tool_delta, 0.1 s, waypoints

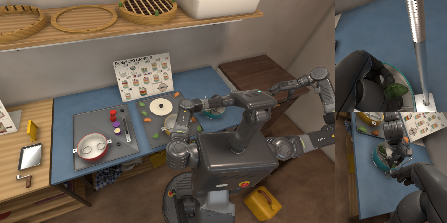R 707 714 704, 0 100 0, -97 0 25, 96, tips 15 -12 123, 21 106 124, 4 106 125, -13 107 122, -28 104 102. L 424 953 853, 26 95 17, 56 0 -83, 14, tips 16 -27 124, 15 -67 125, 7 -43 70, -10 -41 63, -21 -39 57. Base. Camera 985, 4 78 63, 100 -5 0

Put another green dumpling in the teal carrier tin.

R500500500500499501500t500500500r500500500l500500500 L519500443500500500503t500503500i500500500m500500502r501501501l500500501 B500500500
